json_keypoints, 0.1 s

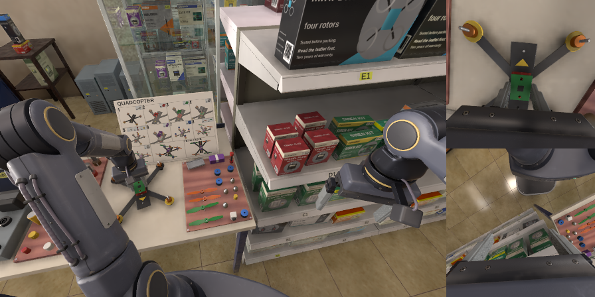R 307 -204 305, 0 0 -100, 0 100 0, 110. L 395 442 47, 0 0 -100, -60 80 0, 39. Base. Camera 50 19 701, 68 16 -72, 23 -97 0
{"right": {"points": [307.3, -204.3, 424.8, 307.0, -269.4, 304.8, 307.1, -139.4, 304.8]}, "left": {"points": [394.7, 442.0, 166.6, 377.1, 466.0, 46.7, 412.1, 418.8, 46.5]}, "base": [0.0, 0.0, 0.000]}

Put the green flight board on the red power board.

{"right": {"points": [307.3, -204.3, 424.7, 307.2, -269.3, 304.8, 307.2, -139.3, 304.7]}, "left": {"points": [394.6, 442.2, 161.8, 380.0, 462.1, 41.8, 409.0, 423.0, 41.7]}}
